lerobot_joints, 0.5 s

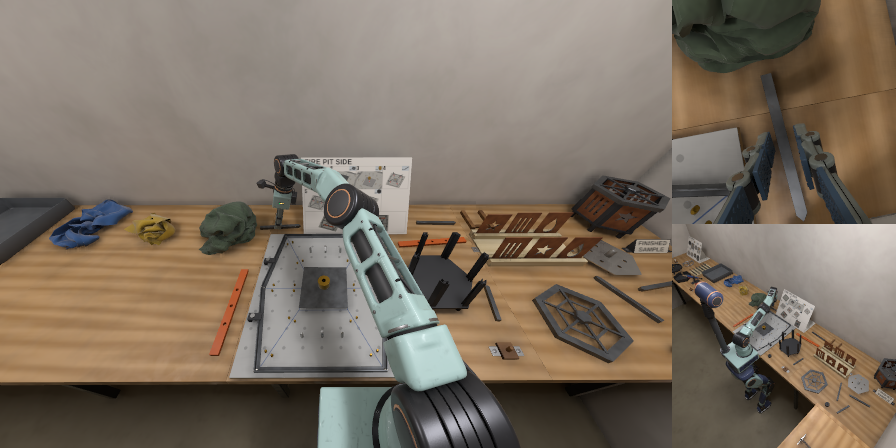R joints -13 77 44 36 -32 65 119, 682 372 886, 7 28 -96, 99 7 9, 25. Torso joints 372. Base. Camera 3 135 1513, 73 0 -69, 0 -100 0
{"j1.pos": -12.8, "j2.pos": 76.6, "j3.pos": 44.1, "j4.pos": 35.5, "j5.pos": -32.4, "j6.pos": 64.8, "j7.pos": 118.8, "grip.pos": 18, "t1.pos": 371.5, "forward.pos": 0.0, "left.pos": 0.0, "turn_left.pos": 0.0}

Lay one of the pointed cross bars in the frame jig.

{"j1.pos": -12.8, "j2.pos": 77.1, "j3.pos": 43.9, "j4.pos": 36.0, "j5.pos": -32.4, "j6.pos": 63.8, "j7.pos": 118.8, "grip.pos": 0, "t1.pos": 371.6, "forward.pos": 0.0, "left.pos": -0.1, "turn_left.pos": 0.0}
